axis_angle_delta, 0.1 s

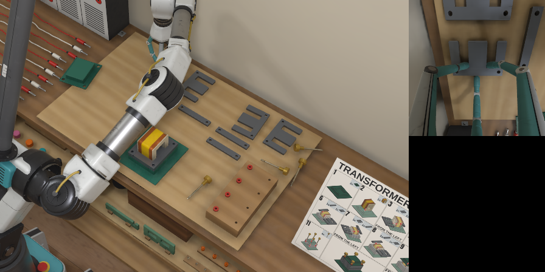R 782 -19 824, 1 0 -100, -87 48 -1, 38, tips 0 -27 200, 25 16 200, -17 10 199. Base. Camera -334 -905 2343, 51 31 -80, 59 -80 6

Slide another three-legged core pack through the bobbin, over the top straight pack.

position: -0.2 0.1 -0.7; rotation: 0.22 0.96 0.19 0.7; gripper: 0.0; thumb: 0.0 3.0 -1.3; index: -3.9 -2.4 -1.8; middle: 3.3 -1.9 -1.8
base: 0.0 0.0 0.0
